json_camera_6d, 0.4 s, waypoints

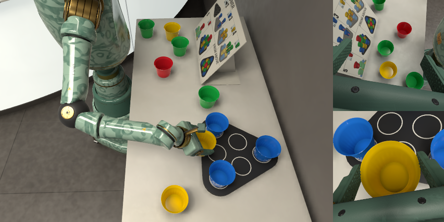R 137 107 862, 68 16 72, 35 78 -51, 86. L 40 -709 1015, 11 99 12, -99 10 8, 110. Base. Camera 899, -1 -55 -83
{"right": {"position": [0.137, 0.107, 0.862], "rotation": [0.643, -0.603, -0.473, 0.354, 0.781, -0.514], "gripper": 0.086}, "left": {"position": [0.040, -0.709, 1.015], "rotation": [-0.064, 0.127, -0.990, -0.991, 0.105, 0.077], "gripper": 0.110}, "base": [0.000, 0.000, 0.000]}

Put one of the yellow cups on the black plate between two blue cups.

{"right": {"position": [0.196, 0.110, 0.868], "rotation": [0.548, -0.744, -0.383, 0.598, 0.668, -0.443], "gripper": 0.081}, "left": {"position": [0.040, -0.709, 1.016], "rotation": [-0.064, 0.126, -0.990, -0.992, 0.104, 0.077], "gripper": 0.110}, "base": [0.000, 0.000, 0.000]}
